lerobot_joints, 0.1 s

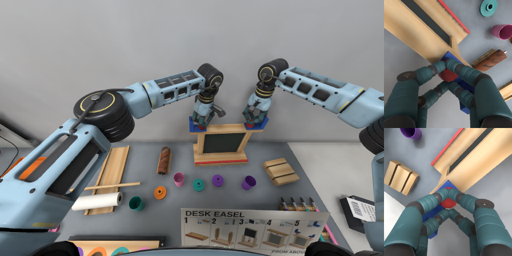R joints 97 45 -97 79 -87 91 166, 550 -275 282, 0 -5 -100, 67 74 -4, 0, tips 19 -4 131, 19 7 131, -19 6 131, -19 -4 131. L joints 93 -4 -92 55 -91 90 -166, 540 -45 274, 7 4 -100, -71 70 -2, 0, tips 22 4 129, 19 -11 130, -19 -4 130, -19 6 130. Torso joints 751. Base. Head 0 48. Camera 129 1 690, 67 0 -74, 0 -100 0
{"right_j1.pos": 97.3, "right_j2.pos": 45.2, "right_j3.pos": -97.0, "right_j4.pos": 79.5, "right_j5.pos": -87.0, "right_j6.pos": 90.7, "right_j7.pos": 165.9, "right_grip.pos": 0, "right_thumb_x.pos": 19.3, "right_thumb_y.pos": -3.8, "right_thumb_z.pos": 130.7, "right_index_x.pos": 18.6, "right_index_y.pos": 6.5, "right_index_z.pos": 130.9, "right_middle_x.pos": -18.6, "right_middle_y.pos": 6.2, "right_middle_z.pos": 130.8, "right_ring_x.pos": -18.6, "right_ring_y.pos": -4.3, "right_ring_z.pos": 130.8, "left_j1.pos": 92.9, "left_j2.pos": -4.0, "left_j3.pos": -92.0, "left_j4.pos": 54.6, "left_j5.pos": -91.1, "left_j6.pos": 89.8, "left_j7.pos": -166.1, "left_grip.pos": 0, "left_thumb_x.pos": 22.1, "left_thumb_y.pos": 3.5, "left_thumb_z.pos": 128.9, "left_index_x.pos": 18.6, "left_index_y.pos": -10.9, "left_index_z.pos": 130.3, "left_middle_x.pos": -18.6, "left_middle_y.pos": -4.3, "left_middle_z.pos": 130.3, "left_ring_x.pos": -18.6, "left_ring_y.pos": 6.2, "left_ring_z.pos": 130.0, "t1.pos": 751.4, "forward.pos": 0.0, "left.pos": 0.0, "turn_left.pos": 0.0, "pan.pos": 0.1, "tilt.pos": 48.0}

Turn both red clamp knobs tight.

{"right_j1.pos": 97.2, "right_j2.pos": 45.2, "right_j3.pos": -97.0, "right_j4.pos": 79.1, "right_j5.pos": -87.0, "right_j6.pos": 90.6, "right_j7.pos": 164.6, "right_grip.pos": 0, "right_thumb_x.pos": 19.1, "right_thumb_y.pos": 8.4, "right_thumb_z.pos": 124.5, "right_index_x.pos": 18.6, "right_index_y.pos": -13.8, "right_index_z.pos": 120.7, "right_middle_x.pos": -18.6, "right_middle_y.pos": -12.2, "right_middle_z.pos": 121.1, "right_ring_x.pos": -18.6, "right_ring_y.pos": 14.2, "right_ring_z.pos": 120.8, "left_j1.pos": 92.9, "left_j2.pos": -4.6, "left_j3.pos": -92.0, "left_j4.pos": 53.3, "left_j5.pos": -91.0, "left_j6.pos": 89.9, "left_j7.pos": -165.3, "left_grip.pos": 0, "left_thumb_x.pos": 18.5, "left_thumb_y.pos": -5.3, "left_thumb_z.pos": 124.9, "left_index_x.pos": 18.6, "left_index_y.pos": 7.5, "left_index_z.pos": 121.7, "left_middle_x.pos": -18.6, "left_middle_y.pos": 11.3, "left_middle_z.pos": 121.2, "left_ring_x.pos": -18.6, "left_ring_y.pos": -10.5, "left_ring_z.pos": 121.0, "t1.pos": 750.7, "forward.pos": 0.1, "left.pos": 0.0, "turn_left.pos": 0.0, "pan.pos": 0.2, "tilt.pos": 48.0}
